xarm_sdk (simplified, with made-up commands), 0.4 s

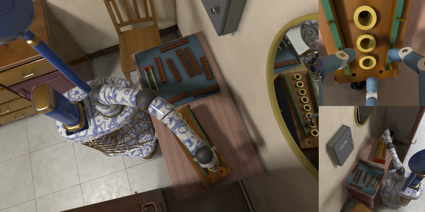R 480 -474 188, 15 -5 -99, 93 -32 16, 52, tips 0 -35 146, 29 17 146, -29 17 146. Base. Camera 340 -539 1400, -1 33 -94, 95 -30 -11
arm.set_servo_cartesian([480.1, -474.2, 188.2, 170.6, -0.1, 71.3])
arm.set_gripper_position(311)
arm.move_thumb(0.0, -34.9, 146.2)
arm.move_index(29.4, 16.9, 145.9)
arm.move_middle(-28.8, 16.5, 145.9)
base.move(0.0, 0.0, 0.0)

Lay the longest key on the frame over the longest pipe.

arm.set_servo_cartesian([467.3, -388.7, 196.7, 173.0, 0.7, 85.5])
arm.set_gripper_position(344)
arm.move_thumb(0.0, -36.9, 146.1)
arm.move_index(32.5, 18.2, 146.9)
arm.move_middle(-31.5, 18.6, 146.9)
base.move(0.0, -0.1, 0.0)
